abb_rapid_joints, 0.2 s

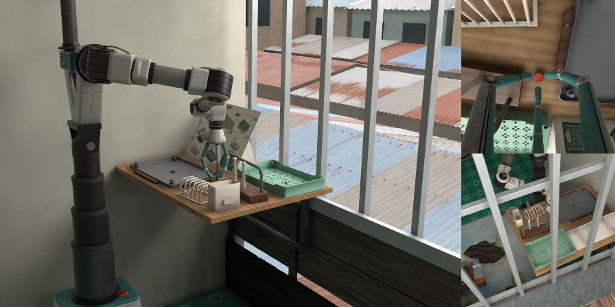R joints 80 34 -108 108 74 -69 9, 515 -55 36, 0 0 -100, 35 94 0, 30, tips 0 -21 200, 19 11 199, -19 11 199. Torso joints 432. Base. Camera -585 -2058 751, 49 83 -26, 86 -50 0
MoveAbsJ [80.0,33.8,-108.2,108.1,73.6,-69.0,8.8], vmax, fine, tool0;
g_MoveTo 30.5;
Set_thumb [0.0,-21.4,199.6];
Set_index [18.9,10.8,199.4];
Set_middle [-18.9,10.6,199.5];
Set_torso [431.8];
Set_base [0.0,0.0,0.0];

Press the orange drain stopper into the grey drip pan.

MoveAbsJ [78.1,33.0,-108.9,106.5,71.9,-67.6,8.8], vmax, fine, tool0;
g_MoveTo 30.6;
Set_thumb [0.0,-21.5,199.6];
Set_index [18.6,10.5,199.7];
Set_middle [-19.3,10.6,199.7];
Set_base [0.1,0.1,0.0];
